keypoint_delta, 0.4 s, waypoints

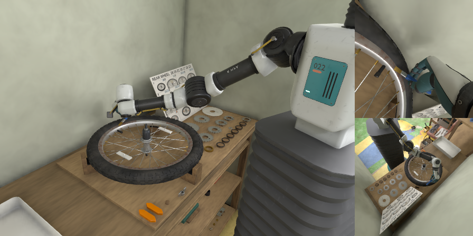R -230 558 1119, 34 82 46, -80 0 60, 9, tips 16 33 124, 23 56 126, 7 57 125, -10 43 56, -22 42 51. Base. Camera 1477, 2 45 89, 100 -4 0

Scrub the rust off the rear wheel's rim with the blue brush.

R544500543519498470542499469t503523492i498487495m499491495r500500500l501499501 B500500500
